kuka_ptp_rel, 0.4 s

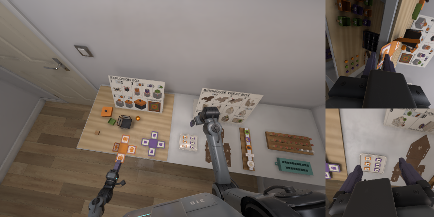R joints -12 -1 7 111 2 -99 -10, 359 -293 202, 0 0 -100, 0 -100 0, 94. L joints -32 15 7 63 -27 29 82, 223 324 12, 81 -29 -50, 47 -17 86, 22. Torso joints 762. Base. Camera 215 -11 989, 35 -7 -93, -20 -98 0

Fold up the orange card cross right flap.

L: PTP_REL {A1 0.01, A2 0.46, A3 -0.15, A4 -0.11, A5 -0.61, A6 0.27, A7 0.27}
L: GRIP(0.0)
